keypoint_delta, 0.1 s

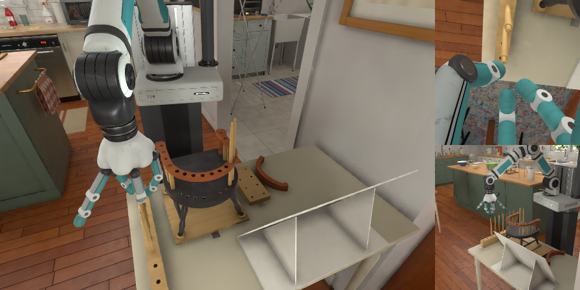R -172 376 361, 0 100 1, 91 0 -42, 19, tips 0 -17 147, 112 -36 130, 10 14 147, -11 14 146, -113 -37 129. Base. Camera 662, 0 58 82, 100 0 0

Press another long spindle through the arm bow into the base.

R497520498496499500504499496t500499500i501500499m500500500r500500500l500500500
